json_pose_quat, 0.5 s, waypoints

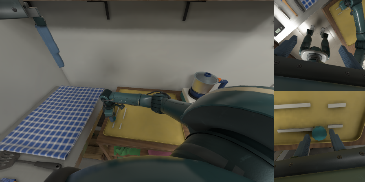R 522 -137 820, -1 0 -100, -84 54 1, 50. L 351 33 1336, 0 0 -100, 0 -100 0, 110. Base. Head -35 42. Camera 98 -48 1427, 61 -43 -67, -57 -82 0
{"right": {"position": [0.522, -0.137, 0.820], "rotation": [0.004, 0.480, -0.877, -0.002], "gripper": 0.050}, "left": {"position": [0.351, 0.033, 1.336], "rotation": [0.000, 1.000, 0.001, 0.000], "gripper": 0.110}, "base": [0.000, 0.000, 0.000], "head": [-0.609, 0.733]}

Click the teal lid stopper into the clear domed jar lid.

{"right": {"position": [0.522, -0.137, 0.806], "rotation": [0.002, 0.480, -0.877, -0.001], "gripper": 0.029}}
